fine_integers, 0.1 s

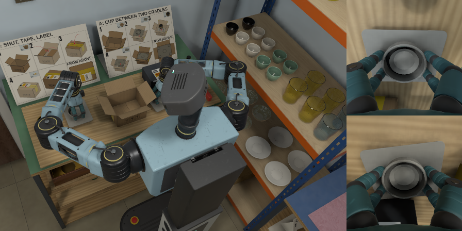R 479 -178 44, 0 0 -100, 0 100 0, 65, tips 19 -40 131, 19 41 131, -19 41 131, -19 -41 131. L 567 241 45, 0 0 -100, 100 0 0, 66, tips 19 41 131, 19 -41 131, -19 -41 131, -19 41 131. Base. Camera -367 389 1278, 47 -37 -80, -47 -87 12
47936,-17766,4405,-18,-31391,7,6508,1866,-4046,13138,1857,4082,13133,-1857,4055,13088,-1857,-4087,13129,56670,24098,4478,-22188,-22224,-78,6622,1872,4094,13116,1857,-4148,13123,-1857,-4135,13124,-1857,4113,13126,0,0,0

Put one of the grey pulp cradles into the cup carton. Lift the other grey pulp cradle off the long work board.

46811,-18755,7244,-162,-31498,16,5008,1857,-3506,13111,1857,3188,13110,-1857,3281,13029,-1857,-3264,13117,56575,24047,7797,-22181,-22216,74,5122,1864,3584,13116,1857,-3253,13104,-1857,-3238,13106,-1857,3292,13111,-9,5,1
